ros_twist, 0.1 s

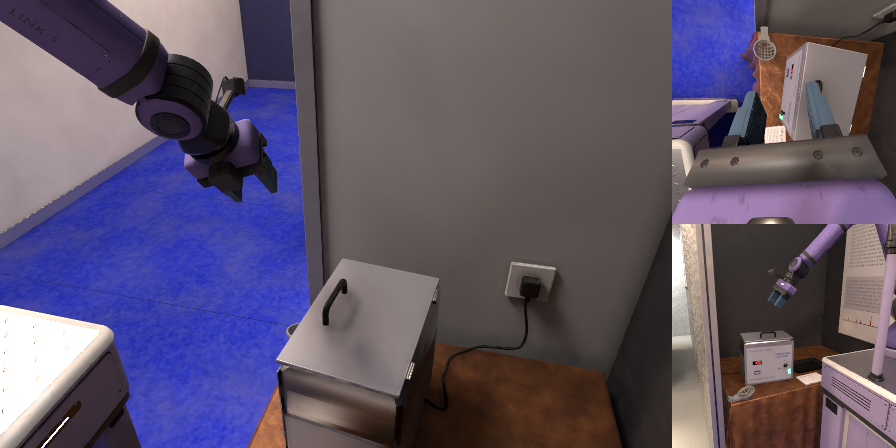R 551 410 463, 16 55 -82, 94 17 30, 46. Camera 844 -170 775, -24 82 -52, 96 27 -2

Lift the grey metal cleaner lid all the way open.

twist: {linear: {x: 0.060, y: -0.004, z: -0.072}, angular: {x: -0.38, y: -0.17, z: -0.35}}
gripper: {position: 0.046}
